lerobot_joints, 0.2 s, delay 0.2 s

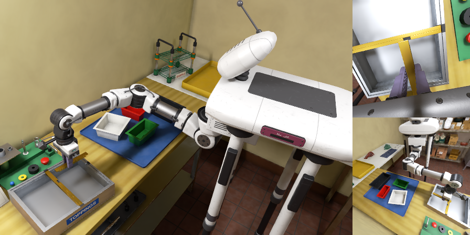R joints 5 102 -89 79 -78 93 1, 725 339 142, 0 1 -100, 96 -29 -1, 16. Torso joints 639. Base. Camera 70 1000 1039, 25 -77 -58, -92 -38 11
{"j1.pos": 5.4, "j2.pos": 102.1, "j3.pos": -88.7, "j4.pos": 78.8, "j5.pos": -78.0, "j6.pos": 93.1, "j7.pos": 0.9, "grip.pos": 14, "t1.pos": 638.7, "forward.pos": 0.0, "left.pos": 0.0, "turn_left.pos": 0.0}

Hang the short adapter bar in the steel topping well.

{"j1.pos": 5.8, "j2.pos": 96.0, "j3.pos": -88.1, "j4.pos": 74.9, "j5.pos": -74.5, "j6.pos": 91.8, "j7.pos": -3.3, "grip.pos": 0, "t1.pos": 638.7, "forward.pos": 0.0, "left.pos": 0.0, "turn_left.pos": 0.0}
